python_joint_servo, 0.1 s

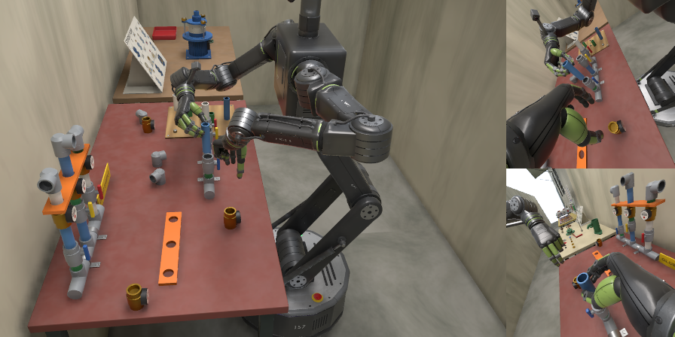R joints 48 20 -54 102 93 -60 26, 355 111 1011, -64 53 -56, 62 79 3, 20, tips 15 29 124, 23 65 126, 6 63 125, -10 43 56, -22 42 51. L joints 74 104 -77 132 120 -60 -52, 268 306 999, -1 0 -100, -30 95 0, 57, tips 15 -11 124, 24 -82 126, 6 -83 125, -10 -40 66, -21 -39 59. Torso joints 441. Base. Camera 331 1327 1702, -9 -82 -57, -100 10 2
right.servo_j([0.841, 0.354, -0.939, 1.779, 1.615, -1.044, 0.448])
right.gripper.move(0.020)
right.move_thumb(0.015, 0.029, 0.124)
right.move_index(0.023, 0.065, 0.126)
right.move_middle(0.006, 0.063, 0.125)
right.move_ring(-0.010, 0.043, 0.056)
right.move_little(-0.022, 0.042, 0.051)
left.servo_j([1.294, 1.814, -1.352, 2.311, 2.088, -1.052, -0.910])
left.gripper.move(0.057)
left.move_thumb(0.015, -0.011, 0.124)
left.move_index(0.024, -0.082, 0.126)
left.move_middle(0.006, -0.083, 0.125)
left.move_ring(-0.010, -0.040, 0.066)
left.move_little(-0.021, -0.039, 0.059)
torso.move(0.441)
base.move(0.000, 0.000, 0.000)

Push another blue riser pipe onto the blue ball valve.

right.servo_j([0.836, 0.351, -0.943, 1.774, 1.609, -1.039, 0.443])
right.gripper.move(0.006)
right.move_thumb(0.016, 0.040, 0.122)
right.move_index(0.022, 0.059, 0.123)
right.move_middle(0.006, 0.060, 0.124)
right.move_ring(-0.011, 0.043, 0.055)
left.servo_j([1.294, 1.813, -1.352, 2.310, 2.087, -1.052, -0.909])
